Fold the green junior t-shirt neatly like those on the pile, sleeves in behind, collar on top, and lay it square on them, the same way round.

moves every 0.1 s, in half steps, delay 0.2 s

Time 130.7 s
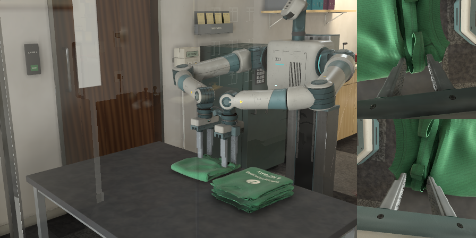C513 R526646684500600500426500433039e505567765 L549646655500600500574500567040e630569628

R503500503
R503500503500500500490 L503498503500500500490e496492501
R503498503500500500490 L503498503500500500490e493494502
R503498503500500500490 L503498505498500499490
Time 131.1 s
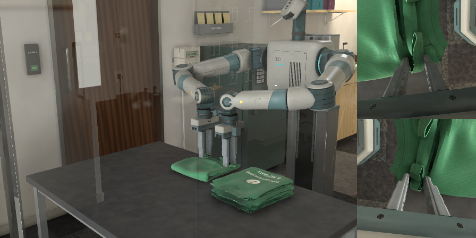C513 R526646684500600500426501433023e505567765 L550646655500600500574500567023e630569628

R503498503500502500490 L505498506500500500490
R505498504498500499490 L505498504500500500494
L505498504500498500494
R503498503500500500500
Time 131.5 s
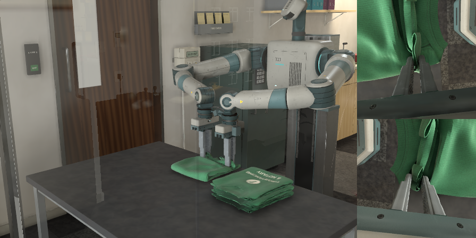C513 R527646684500600500426500433022e505567766 L550646656500600500574500567012e630568628

hold
R501498502500500500494
R501498502500500500494
hold
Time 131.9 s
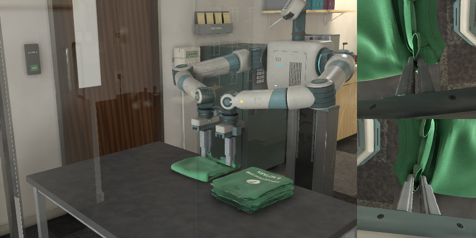C513 R527646684500600500426500433006e505567766 L550646656500600500574500567006e630568628

hold
hold
R502498501500500500490
hold
hold
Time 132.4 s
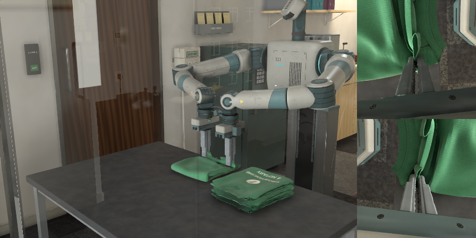C513 R527646685501600500426500433005e505567766 L550646656500600500574500567006e630568628

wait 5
R500488500494500507500 L500486500494500507500
R497476497487500515500 L497476497488502513500
R497468497482500520500 L497466495484502520500
R497464497481500521500 L497466495481500521500
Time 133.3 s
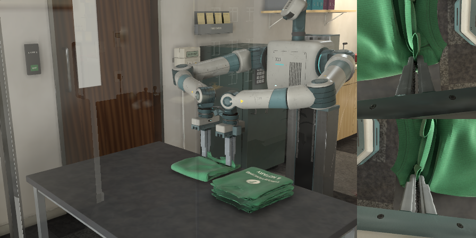C513 R527645684497600497426496433005e504566767 L550645656497600497574504567006e631567627

R497466497482500520500 L497468497481500521500
R497470497482500520500 L495470496482500520500
R497474497482500520500 L497472497484500520500
R497474497481500521500 L497472497484500520500
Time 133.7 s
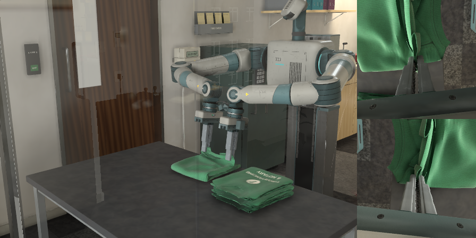C513 R526639683485598486427480434005e503563770 L549640655485598486573521566006e634564625

R499476498481502521500 L498476499482500520500
R499478498481502521500 L500480500482500520500
R500482500482500520500 L500484500481500521500
R500486500484500520500 L500488500481502521500
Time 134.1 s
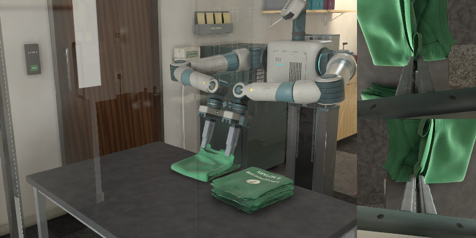C513 R526636683473593476430464438005e502563772 L549636654474593476569536563006e636563623

R502490501481500521500e499504504 L500490500481502521500
R502494501481500521500 L501492502481500521500
R502494501480500523500 L503494503481500521500
R501494502480500523500 L501494502481500521500
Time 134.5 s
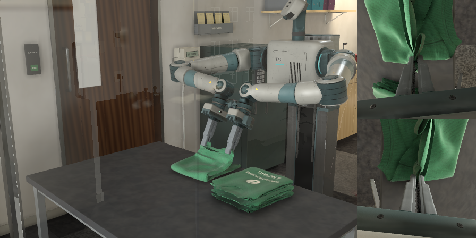C513 R525634683462586466436449443005e502563773 L549634654462586466564551557006e638565623

R503494503480500523500 L502494501481500521500
R505496506481500521500 L504494501481500521500
R505496504481500521500 L503496503480500523500e498522506
R505496506481500521500 L505496504479500523500
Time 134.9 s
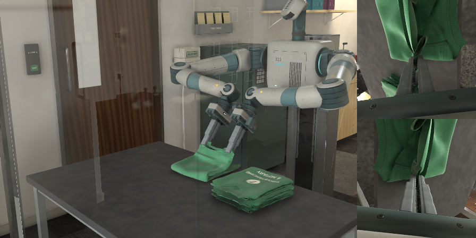C513 R525633683451576457444435449005e502567773 L549633654452576457557565551006e639569623

R505496506479500523500 L505496506479500523500
R507498506479500523500 L505496506481500521500
R507496506479500523500 L505498506481500521500
R507496506481500521500 L505496506481500521500
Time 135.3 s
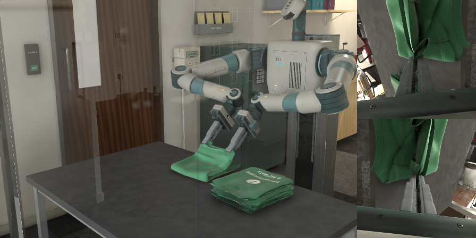C513 R526633684442563448453423458005e503572773 L549633655442564449547577542006e639573624

R505496506487500515500
L503496505493500508500
hold
hold
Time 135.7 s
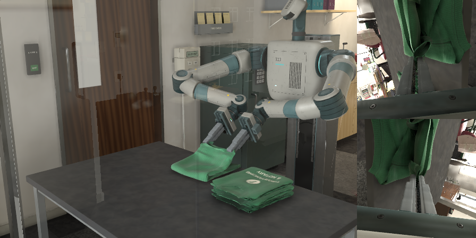C513 R527633684437553443461415465005e504576772 L550633655437553444540585536006e639577625

R502498501 L502498501
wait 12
R505506504497500503500 L505506504497500503500
R508514507494500505500 L508514507494500505500
R512518510493500508500 L512520510494500507500
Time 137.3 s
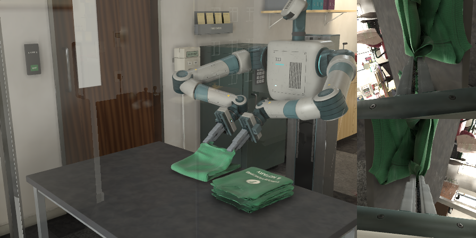C513 R527633684437553443461415465005e505577772 L550633655436553444539585535006e639578625

R511518512493500508500e507522496 L512520510491498508500
R511518512493500508500e507520496 L511518512493498508500
R511518512493500508500 L511518512493500508500
R509518511494500507500 L511516512493500508490
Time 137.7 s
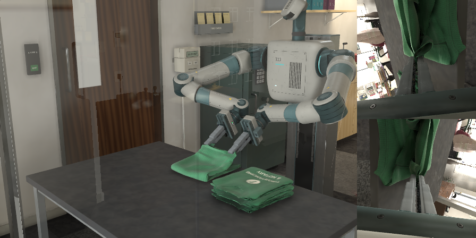C513 R528636686435548441464412468005e506581771 L551636657435548441536588532006e638583627

R511516512494500507500 L509516511491500508500
R510514509493500508500 L509514511491500508500
R510512509491500508500 L510514509492500506500
R510512509491500508500 L510512509494500507500e495518509
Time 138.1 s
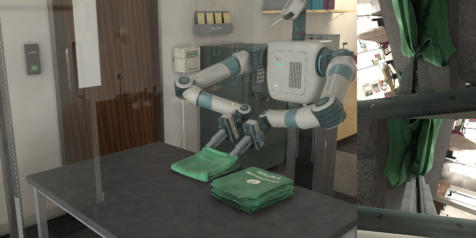C513 R530639687433543440468410471005e508585771 L553639658433543440532590529005e638587629

R512512510491500508500 L512512510493500508500e495516509
R510508509493500508500 L510508509493500508500e495516509
R510508509494500507500 L510508509493498508500
R510508509496500505500 L510506509
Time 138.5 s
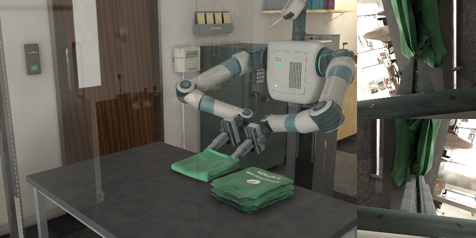C513 R531642689431537438472407475005e509589771 L555642660431537438528593525005e638590630

R510506509496500505500 L510506509496500505500
R507504511 L508504509497500503500
R510504509497500503500 L508506509497500503500
R510504509497500503500 L508504509
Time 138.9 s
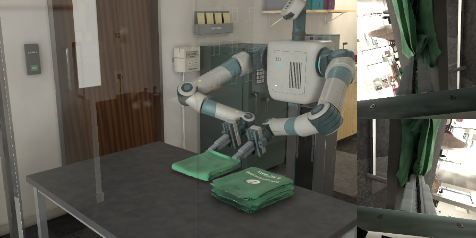C513 R533643690430534437475406477005e510592771 L556643661430534437525594523005e637593632

R510504509e505520510 L510504509497500503500
R508504509497500503500e506526516 L510504509
R508504509e504528520 L508504509497500503500
R508504509497500503500e506530521 L508504509
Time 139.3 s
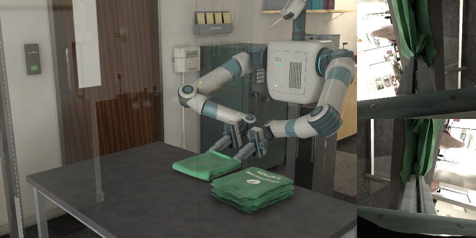C513 R534644692430532437476405479005e512595772 L557644662430532436523595521005e637595633

R508502509497500503500e506528521 L508502509497500503500e509520505
R508502509497500503500e506528521 L508500509e517526505
R508500509497500503500e506526521 L508502507497500503500e521530506
R508500509497500503500e506526521 L508500507497500503500e519528506
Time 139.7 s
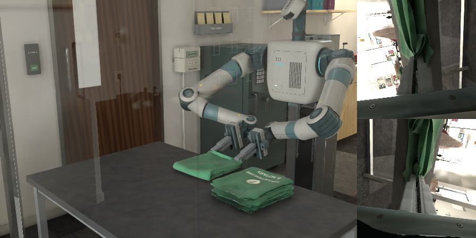C513 R535645693429530436478405480005e513600775 L558645664429530436522595520005e638598634

R508500509497500503500e507524519 L507500506497500503500e517524505
Re504516514 Le513518504
L503498503
hold
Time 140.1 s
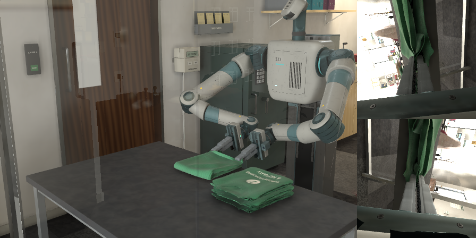C513 R536646694429528436479404481005e514604778 L559646665429528435521596519005e641603635

hold
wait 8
R505498504e502508507 L503498503e506508502
R507498506499500502500e504516514 L505498506498500501500e511516503
R510498509e507524519 L508500507e517522505
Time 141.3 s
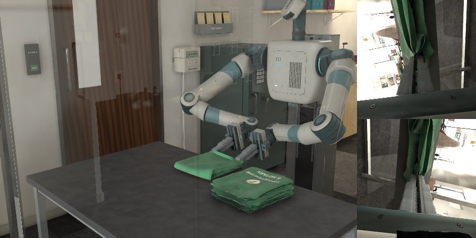C513 R537646694429528436479404482005e514605778 L560646665429527435520596518005e642603635

R510498509497500503500e509524519 L508498507497500503500e519524506
R510498509e511524520 L508498507e521524506
R510500509497500503500e511524520 L508498509e521524508
R510500509497500503500e511524520 L508500509497500503500e519524508
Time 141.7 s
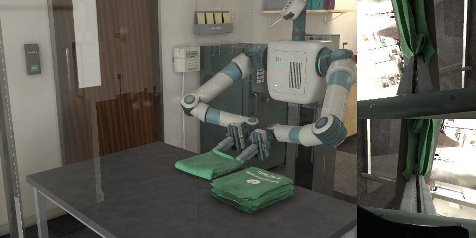C513 R538646695428527435480404482005e516609781 L561646666429526435520596517005e645607636

R510500509e511524520 L508500507e519524508
R510498509497500503500e511524520 L508498507e521522506
R510498509e511524520 L508498507e521522506
R510498507497500503500e513524520 L508498507497500503500e521522508
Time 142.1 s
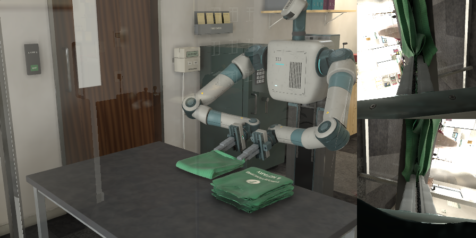C513 R539646697428525435482403483005e518613785 L562646667428525435518597516005e648611638

R510498507e513524520 L508500507e521522508
R510500509e513522520 L506500508e521522508
R510498509497500503500e513522520 L506500508e522522509
R510498509e513522520 L506498508499500504500e522522509
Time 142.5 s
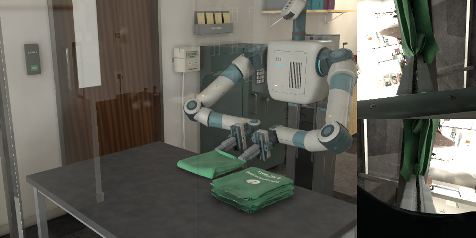C513 R541646698428523435483403484005e520617788 L563646668428523434517597515005e651615639

R510498509e513522520 L508498507497500503500e522522509
R510500509e513522520 L508498507e522522511
R510500509497500503500e513520519 L508498507e520520510
Re511514514
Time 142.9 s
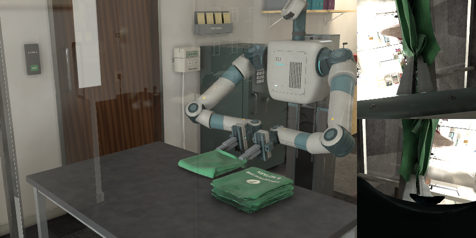C513 R542646699428522435484402485005e523621792 L564646669428522434516598515005e655619641

L503498503499500502500
hold
hold
hold
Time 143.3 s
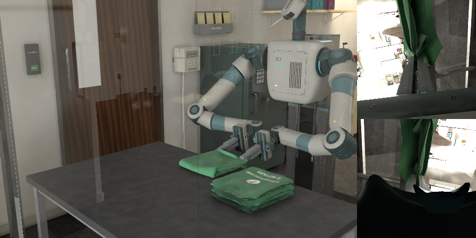C513 R543646700427520434485402486005e524623793 L565646670428521434516598514005e657621642

R500494500503500497500e499500504 L500494500503500497500e505500497
R497488497509500492500e500502508 L499490498506500493500e509502497
R493484494509500490500e499502510 L495486494507500490500e511500497
R492482491510500488500e498500508 L493482494509500490500e510498495
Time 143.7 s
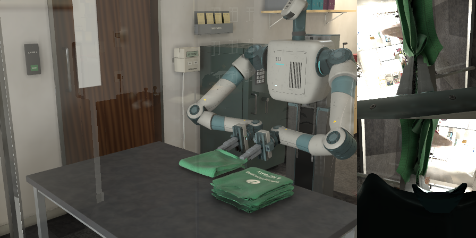C513 R543646700428523435483403485005e524623794 L564646669428523435517597516005e657621642

R490482491509500490500 L492482493509502490500e502492492
R488480490509500490500 L490480493509502490500
R486480490509500490500 L488480490509500490500
R487478488510500488500 L487478488509500490500
